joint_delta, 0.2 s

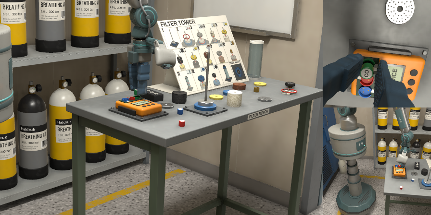R joints 1 58 98 0 24 165, 588 -8 66, 0 0 -100, 24 -97 0, 23. Torso joints 333. Base. Camera -14 -1642 511, 37 89 -28, 93 -37 4

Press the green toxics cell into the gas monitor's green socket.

R501510496501493500491 B500500500
